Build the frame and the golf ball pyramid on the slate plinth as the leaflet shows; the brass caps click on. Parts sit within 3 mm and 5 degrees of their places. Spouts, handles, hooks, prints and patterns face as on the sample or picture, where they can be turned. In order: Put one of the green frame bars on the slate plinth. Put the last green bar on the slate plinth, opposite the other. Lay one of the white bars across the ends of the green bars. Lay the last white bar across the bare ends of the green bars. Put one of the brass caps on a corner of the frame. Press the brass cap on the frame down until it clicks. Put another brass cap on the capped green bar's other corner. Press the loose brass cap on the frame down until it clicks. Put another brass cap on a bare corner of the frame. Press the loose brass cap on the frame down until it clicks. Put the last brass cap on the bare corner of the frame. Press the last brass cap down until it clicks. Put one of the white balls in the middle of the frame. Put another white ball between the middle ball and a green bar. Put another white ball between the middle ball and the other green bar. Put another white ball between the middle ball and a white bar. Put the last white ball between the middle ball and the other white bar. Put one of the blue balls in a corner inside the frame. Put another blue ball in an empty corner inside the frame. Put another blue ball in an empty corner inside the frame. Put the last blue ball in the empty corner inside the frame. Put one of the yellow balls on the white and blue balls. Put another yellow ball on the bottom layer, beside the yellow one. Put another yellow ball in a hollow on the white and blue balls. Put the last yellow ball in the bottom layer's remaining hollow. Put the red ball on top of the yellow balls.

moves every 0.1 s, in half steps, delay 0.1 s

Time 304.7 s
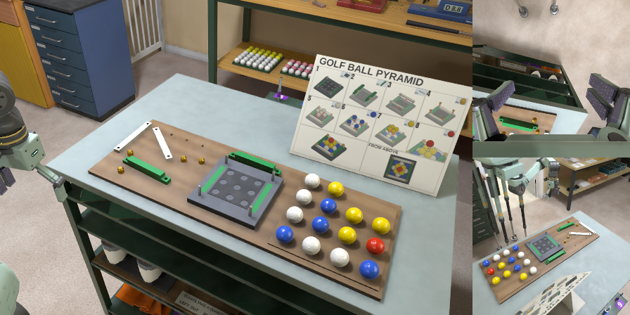C540 R399644387500600500402500522120e331604331

hold
B503497500
B512490500
B523481500
B534473500
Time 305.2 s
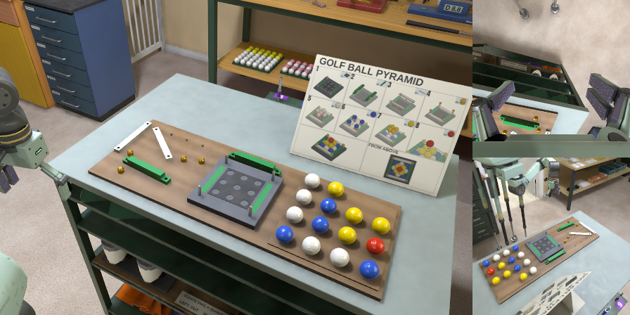C540 R402644389500600500402500522120e333604333

B540468499
B542465499
B541466500
B536470500
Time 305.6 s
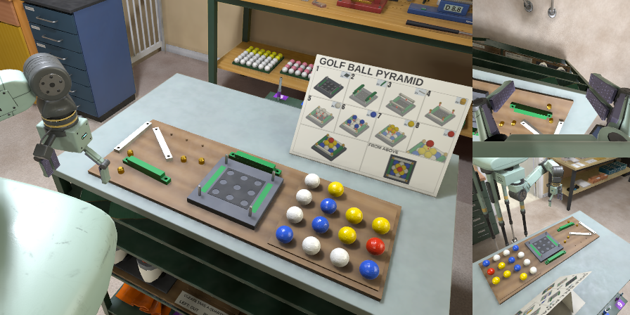C540 R420644403500600500402500522120e350605346

B529476500
B518486500
hold
hold
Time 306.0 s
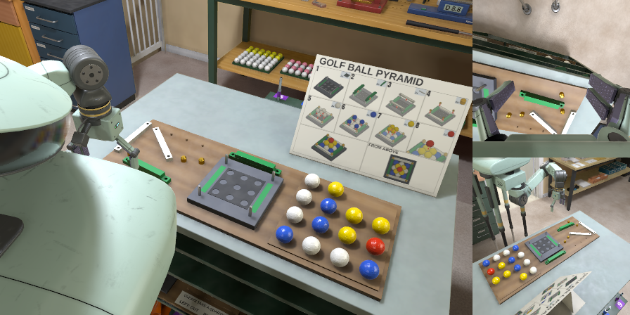C540 R432644412500600500402500522120e363604356

hold
hold
hold
hold
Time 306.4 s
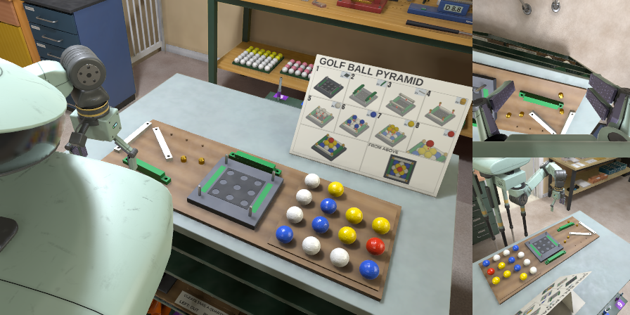C540 R431644411500600500402500522120e362604356

hold
E503510
E509533
E515560
E519574
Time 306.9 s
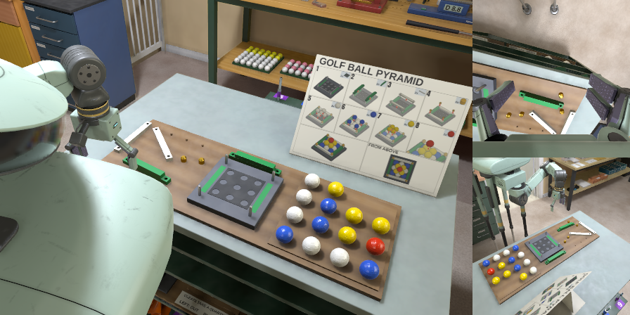C540 R431644411500600500402500522120e363604356

E517566
hold
hold
hold
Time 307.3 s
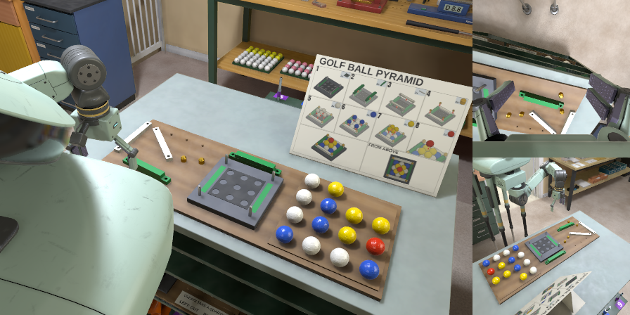C540 R431644411500600500402500522120e363604356

hold
hold
hold
hold
R509498506500502500460
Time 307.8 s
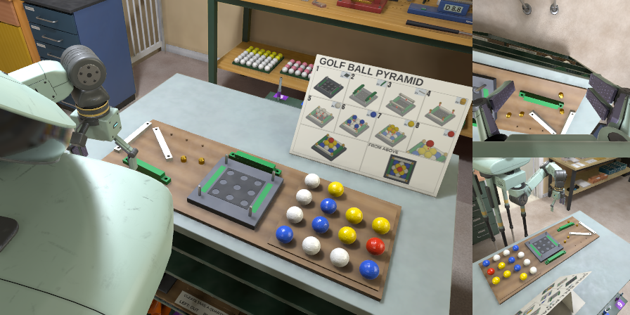C540 R431644411500600500402500522120e363604356

R522496514500506500460
R544492526500510500460
R560488537500514500460
R577486547500518500460
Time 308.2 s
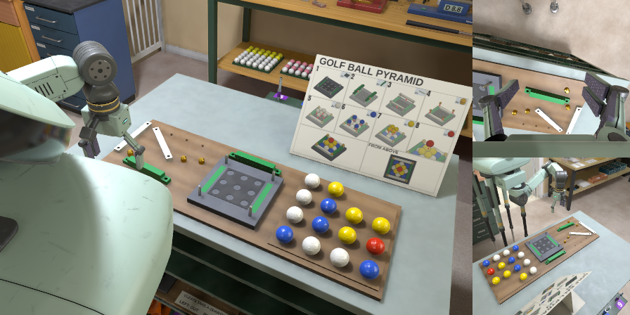C540 R437643415500600500404500527105e365603362

R585484552500520500460e558472584
R578486549502520499460e558486579
R568486541502516499460e550512579
R548492528502512499460e536518558
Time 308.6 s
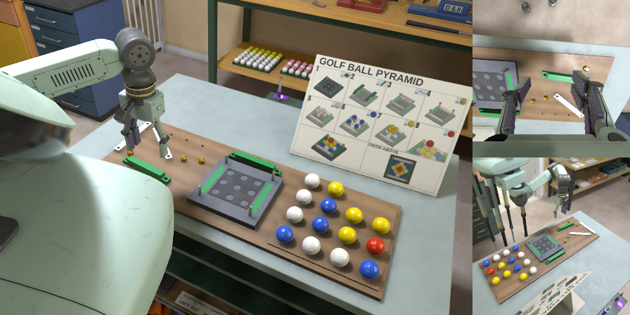C540 R454640426500600499409500541069e377598380

R529496519e522508533
R513498508
R504498502500502500500
hold
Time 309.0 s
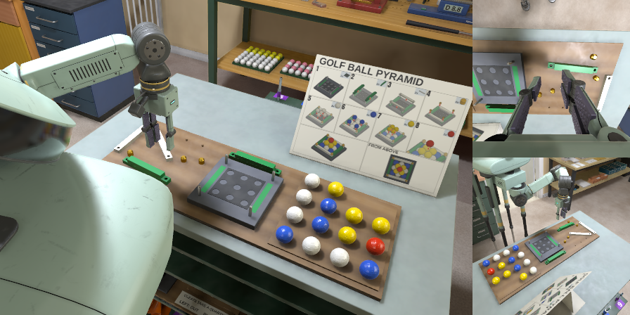C540 R460639429500600500410500545033e383600389

hold
R500500500
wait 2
R497494502
R495488503500498500500
R493490504500490500500
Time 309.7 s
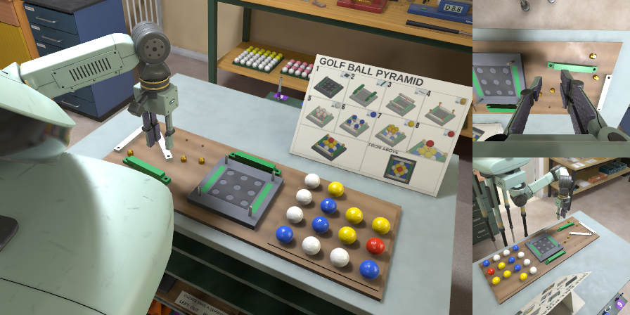C540 R460638430500600500411500545033e383600389

R495498503500478500500
R495504503500470500500
R492508503500464500500
R493508504500462500500
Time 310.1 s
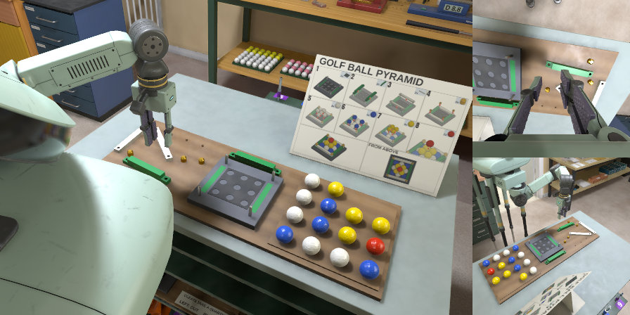C540 R458638430500600500404500529033e383599387

R493508504502464499500e496500493
R492512506500464500500e492516503
R492514506500462500500e493512500
R492516506500462500500
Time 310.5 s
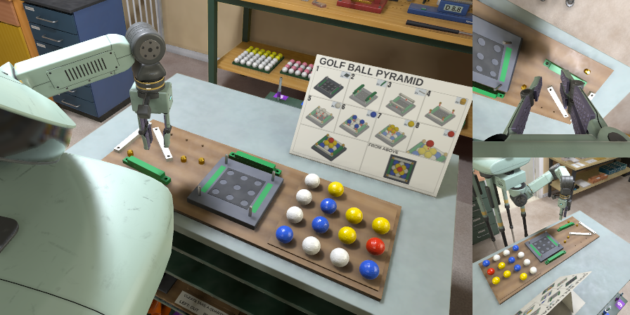C540 R457640431500600500400500501033e381599386

R491514504500464500500
R489514505500464500500e493508497
R490514507500464500500e492520506
R492516506500464500500e492514503
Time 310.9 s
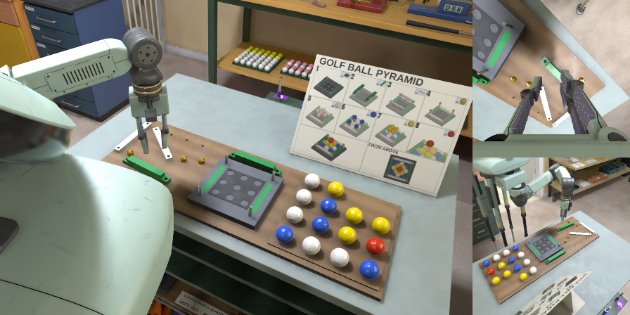C540 R455643432500600500403500474033e380599385

R492516506500462500500
R491514504500462500500
R490514507500464500500
R492514506500464500500e494508499
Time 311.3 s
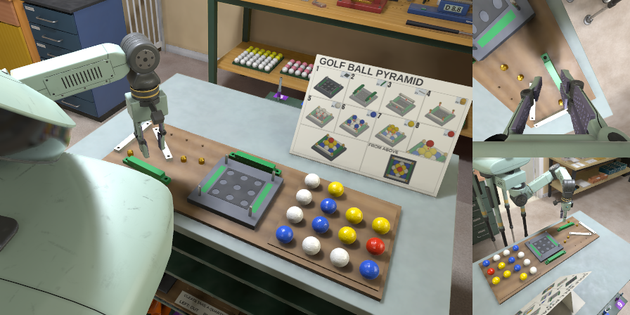C540 R453646434500600500415500448033e379600384

R492514506500462500500e492522506
R493514504500464500500e494514502
R495514503501464502500e497500495
R494514502501464502500
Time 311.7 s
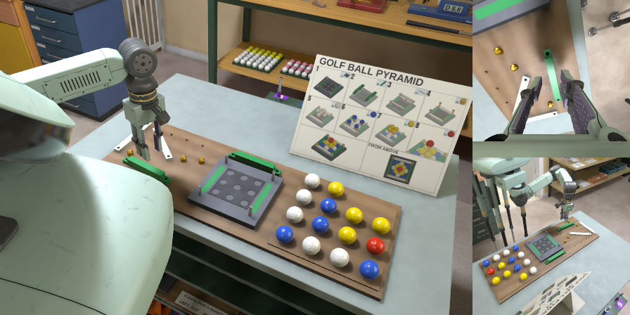C540 R451650435500600500432500427033e378603384

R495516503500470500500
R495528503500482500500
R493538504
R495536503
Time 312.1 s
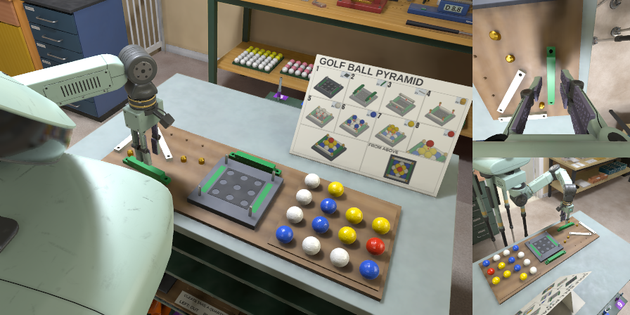C540 R450655435500600500447500415033e377602383

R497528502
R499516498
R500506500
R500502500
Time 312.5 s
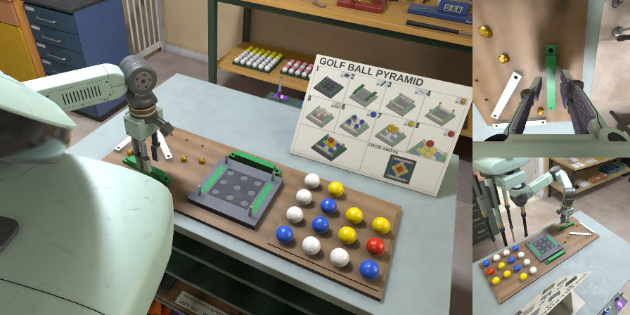C540 R449660436500600500446500416033e376605384

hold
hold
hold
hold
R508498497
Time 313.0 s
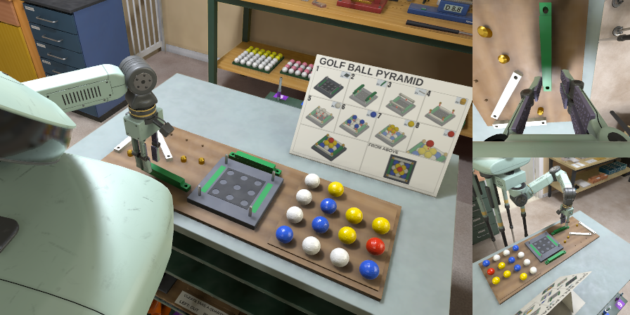C540 R449660436500600500446500416033e376605384

R519498492
R537498483e507516522
R548500478e515524533
R549506477
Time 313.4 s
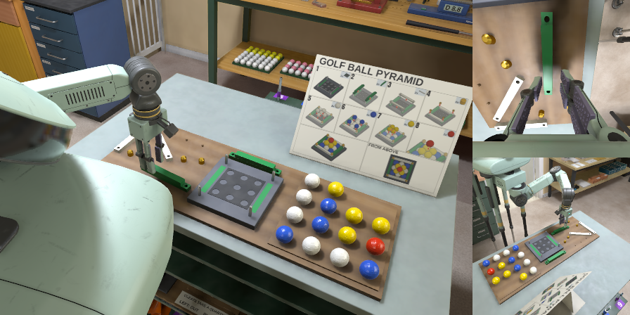C540 R453659434500600500446500416033e377606386

R544512480
R526522488
R511532495
R503530501
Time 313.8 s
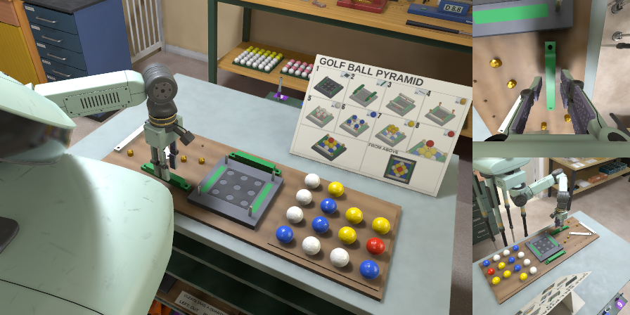C540 R462662430499600500446500416033e381608391

R500524500
hold
R500504500
hold
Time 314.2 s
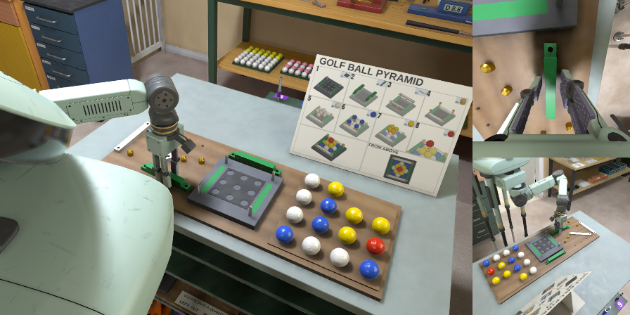C540 R462667430499600500446500416033e381610392

R500500500500500500467
hold
hold
hold
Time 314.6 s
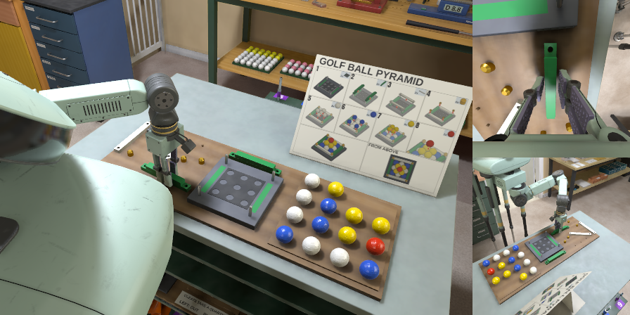C540 R462667430500600500446500416022e381610392

hold
hold
hold
hold
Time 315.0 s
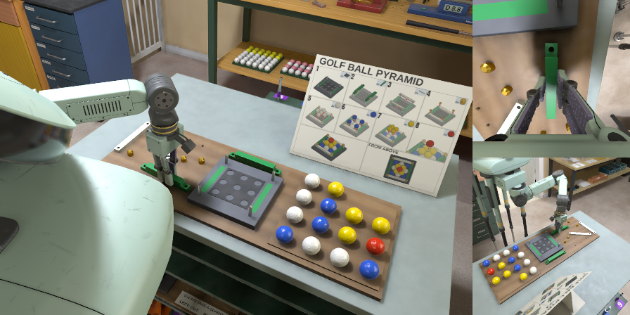C540 R462667430500600500446500416018e381610392

hold
hold
R500494500
R500482500
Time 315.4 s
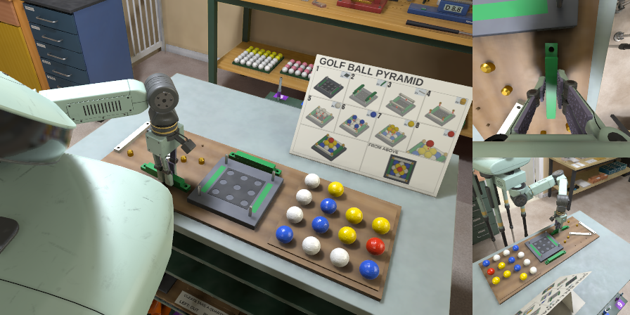C540 R462667430500600500446500416018e381610392

R506466498
R517452496
R521452496500506500500
R519466497500518500500
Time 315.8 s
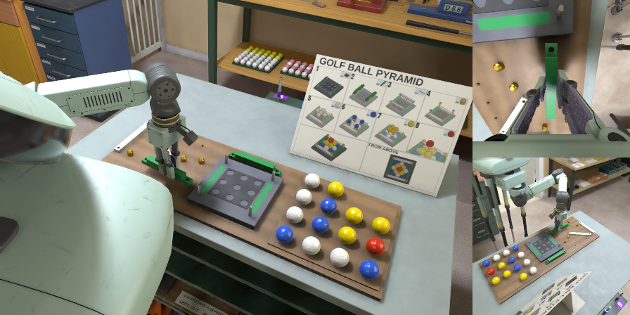C540 R465659429500600500446500416018e382607392

R516480499500530500500
R516486499499536498500
R515488497500538500500
R517488496500540500500
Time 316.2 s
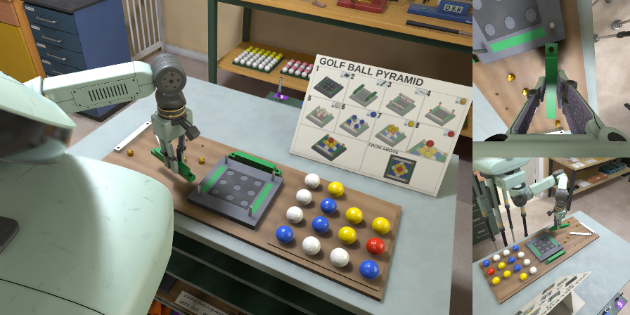C540 R468655429500600500429500430018e385606395

R519488497500538500500
R519490497500538500500
R521492496500538500500
R522492497500538500500
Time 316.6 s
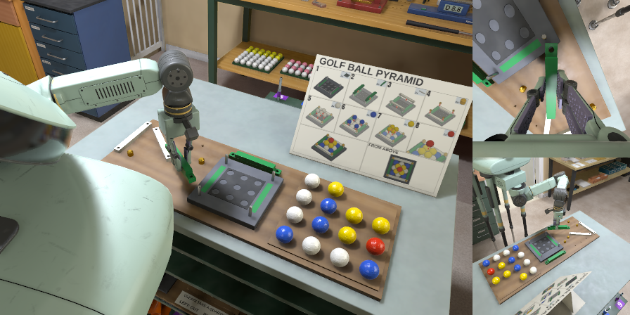C540 R472652428500600500411500454018e388608398

R524492496500538500500
R524492496500538500500
R523492494500538500500
R523494494500538500500
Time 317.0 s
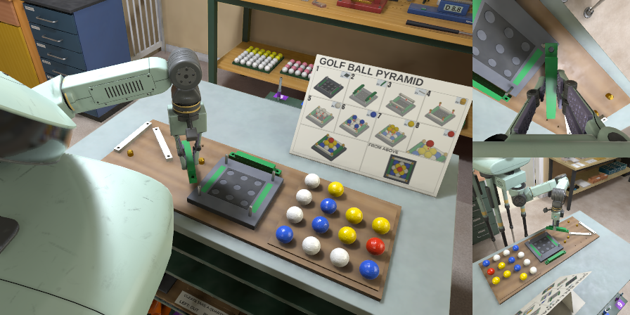C540 R477651427500600500402500481018e392610402

R521494496500538500500
R521494496500538500500
R519496497500538500500e513490506
R518498498500538500500e509474496
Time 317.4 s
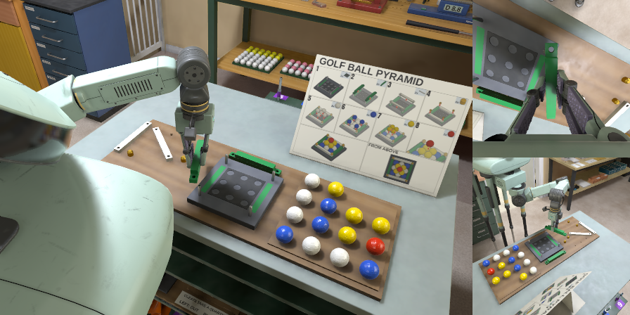C540 R482649426500600500400500510018e397612406

R517498496500538500500e510484501
R515500497502538499500e513502508
R518504498502532499500e513510513
R521506496500524500500e519508514
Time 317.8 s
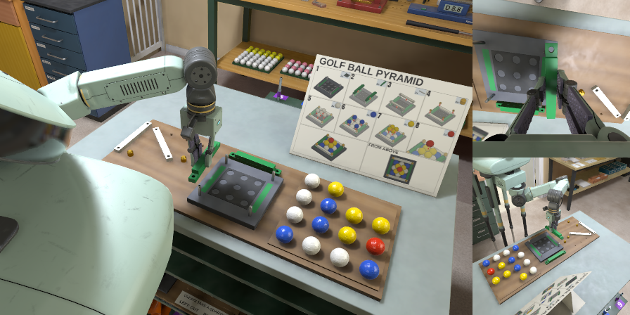C540 R486649426500600500407500537018e399609407

R521512496500514500500
R515518497500506500500
R509518499
R504510499
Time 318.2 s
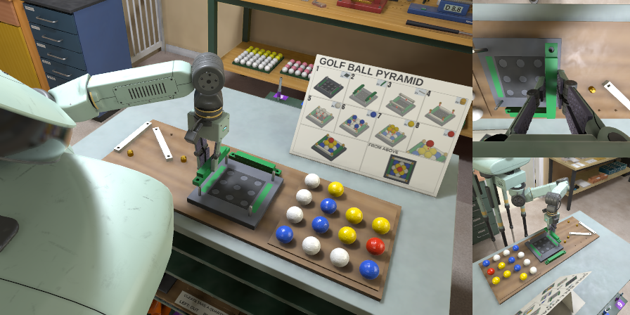C540 R489652425500600500411500546018e403611409

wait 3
R500500500
hold
hold
R502504503
R502506506
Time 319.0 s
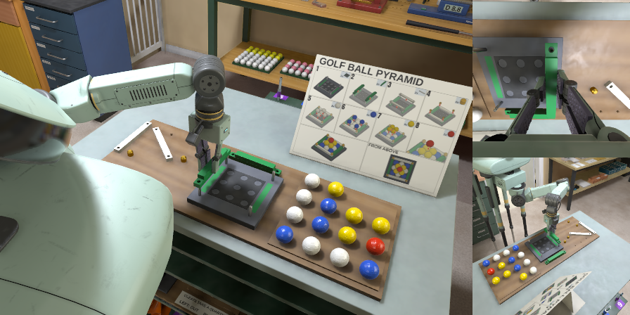C540 R490653425500600500411500546018e403612410

R501508504
R501510502
R500510500
R500508500
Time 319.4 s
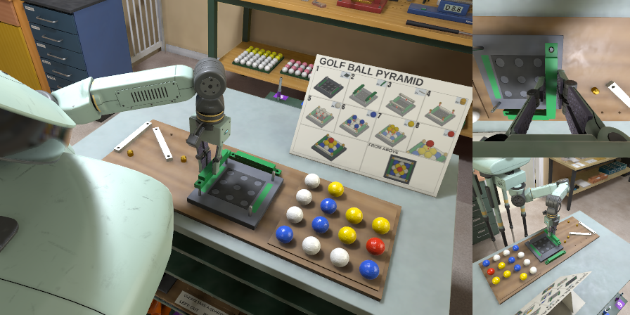C540 R490655426500600500411500546018e403613410

R500506500
R500502500
hold
hold
hold
